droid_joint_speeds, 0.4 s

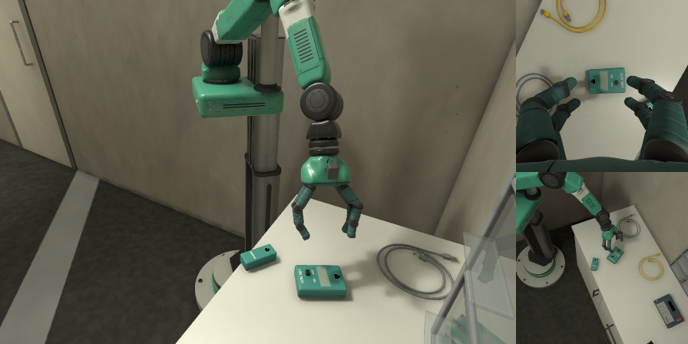R joints -101 58 87 141 -13 -25, -34 654 132, 6 44 -90, 96 -28 -7, 71, tips 18 -44 147, 18 44 146, -18 44 146, -18 -44 146. Torso joints 916. Camera 231 1047 508, -25 -84 -48, -96 27 2

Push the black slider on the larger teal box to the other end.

[-0.03, 0.19, -0.22, -0.09, -0.03, 0.14, 0.43, 0.000, 0.000, 0.000, 0.000, 0.000, 0.000, 0.000, 0.000, 0.000, 0.000, 0.000, 0.000, 0.000]
